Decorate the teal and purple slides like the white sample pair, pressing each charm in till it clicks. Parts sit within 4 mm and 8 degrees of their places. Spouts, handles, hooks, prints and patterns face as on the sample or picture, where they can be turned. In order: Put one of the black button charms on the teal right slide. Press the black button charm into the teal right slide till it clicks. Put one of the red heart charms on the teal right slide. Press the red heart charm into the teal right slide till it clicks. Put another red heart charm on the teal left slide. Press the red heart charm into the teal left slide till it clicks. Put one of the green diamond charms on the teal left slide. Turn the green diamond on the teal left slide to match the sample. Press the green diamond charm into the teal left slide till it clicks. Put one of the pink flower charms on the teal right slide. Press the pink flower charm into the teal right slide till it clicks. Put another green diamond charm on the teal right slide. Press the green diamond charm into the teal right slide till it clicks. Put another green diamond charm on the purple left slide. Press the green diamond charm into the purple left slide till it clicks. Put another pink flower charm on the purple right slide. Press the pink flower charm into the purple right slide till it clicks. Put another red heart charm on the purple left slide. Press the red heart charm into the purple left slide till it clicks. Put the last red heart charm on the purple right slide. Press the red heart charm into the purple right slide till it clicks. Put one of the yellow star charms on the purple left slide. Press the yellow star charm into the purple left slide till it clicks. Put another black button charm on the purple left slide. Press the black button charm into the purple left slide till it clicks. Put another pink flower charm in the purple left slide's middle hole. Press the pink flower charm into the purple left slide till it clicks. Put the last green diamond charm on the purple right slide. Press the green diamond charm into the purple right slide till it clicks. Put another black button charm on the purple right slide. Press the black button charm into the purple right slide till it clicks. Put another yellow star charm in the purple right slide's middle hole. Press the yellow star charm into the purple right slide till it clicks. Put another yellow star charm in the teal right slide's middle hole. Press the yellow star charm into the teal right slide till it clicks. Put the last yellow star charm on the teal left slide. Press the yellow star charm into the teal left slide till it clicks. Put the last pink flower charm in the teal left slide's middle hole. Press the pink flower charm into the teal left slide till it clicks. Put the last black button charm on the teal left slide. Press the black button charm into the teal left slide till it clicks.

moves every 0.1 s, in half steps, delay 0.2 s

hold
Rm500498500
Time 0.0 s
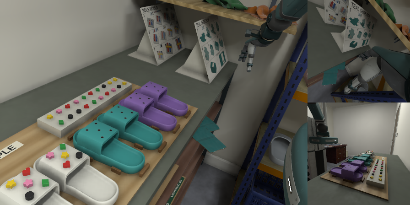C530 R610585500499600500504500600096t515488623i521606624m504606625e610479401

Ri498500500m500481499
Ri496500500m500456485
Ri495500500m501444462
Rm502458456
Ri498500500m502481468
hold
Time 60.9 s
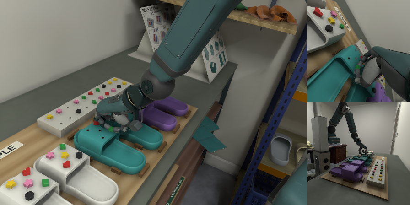C530 R489612395507598520409498540003t518531606i519555608m507544565e546483349

R502500499490518507500
R500500500490516507500
R500500500490516507500
R503500501490518507500
R503502501490518507500
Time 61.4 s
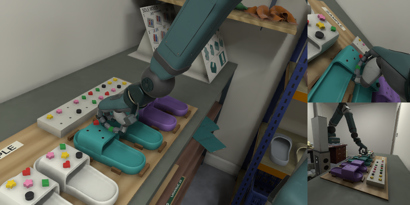C530 R489612395504600509416498554003t518531606i519555608m507544565e547483350

R502502499491518508500
R499500498491518508500
R500500500491518508500
R500500500491516508500
R502500499491516508500
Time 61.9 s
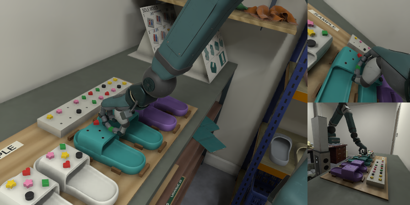C530 R489613395497600500426498567003t518531606i519555608m507544565e547484350

R502500499491518510500
R501500502491518510500t500501500i501495498m500501499
R503500501491518510500
R503500501491516510500
R502500499492516512500
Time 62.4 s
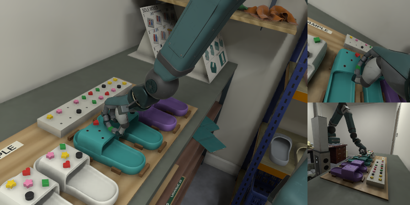C530 R489613394488599493438498578003t518531606i519554608m507544565e547484351

R500502500492518512500
R500502500492518512500
R503500501493516514500
R502500499493516514500
R502502499493518514500
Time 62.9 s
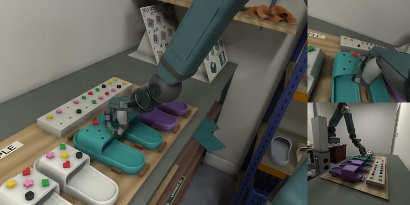C530 R489613394476596488451498587004t518531607i520554608m507545565e547484352

R500502500494518516500
R500502500494516516500
R500502500494516516500
R502500499495518518500
R502500499495516518500
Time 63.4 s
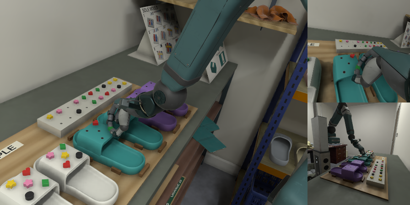C530 R489613394461591488465498594004t518531607i520554608m507545565e547485353

R500500500497510512500
hold
hold
R500500500499506507500
R502502499497510514500
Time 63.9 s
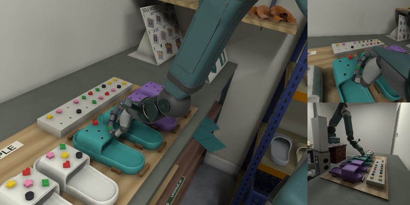C530 R488612394451587489475498597004t518531607i520554608m507545565e546486353

R502502499496512517500
R502502499496512517500
hold
R500500500500502504500
R500500500
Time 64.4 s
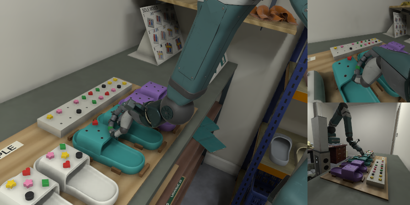C530 R488612394440580492483498599004t518531606i520554608m507545565e545488355

hold
hold
hold
Rt500501500i500499499
Rt500499500i500501500
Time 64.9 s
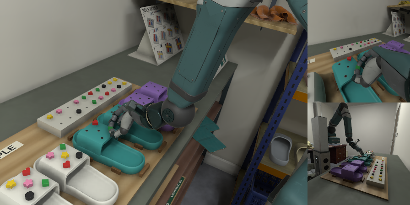C530 R488612394440579492484498599004t518531606i520554609m507545565e545489355

Rt500496500i500503500
Rt500494500i500505499
Rt499491500i499513499m500499504
Rt498491500i498510499m500500506
Rt498493500m500500506
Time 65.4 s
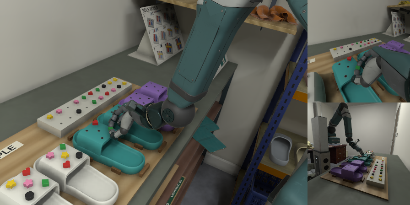C530 R488612394440579492484498599010t518527606i519559608m507545565e545489355

R500498500499500498500t499496500m500500505
R500484500496498491500m500499504
R499472498495494483500t500502500
R501476493497488477500t501507499
R503490486499484477500t501508499
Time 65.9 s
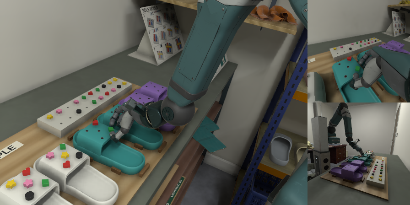C530 R488611394443582490482500598022t516519606i517567607m507544573e547485353

R501498482499482478500
R503500481502482480500
R504498483503482481500t500501501
R504500483502484484500
R500500489500490491500
